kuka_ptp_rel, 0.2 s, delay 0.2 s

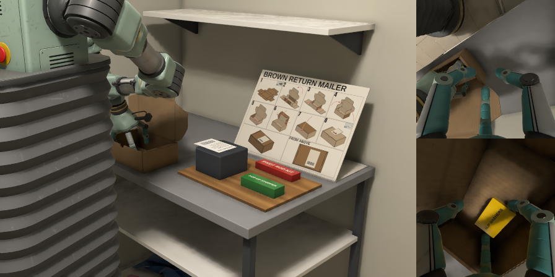R joints 57 -2 -93 73 68 -98 -52, 501 69 32, 33 -9 -94, -91 25 -34, 89, tips 0 -52 147, 46 26 146, -45 26 146. L joints 41 29 -34 98 103 -137 -15, 517 211 157, 7 -13 -99, 27 96 -10, 42, tips 0 29 147, 25 -15 147, -25 -14 147. Torso joints 457. Base. Camera -742 -944 592, 82 48 -31, 51 -86 1

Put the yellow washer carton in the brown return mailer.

R: GRIP(94.9)
R: SET_index({index_x 5.8, index_y 3.2, index_z 0.0})
R: SET_middle({middle_x -3.6, middle_y 2.4, middle_z 0.0})
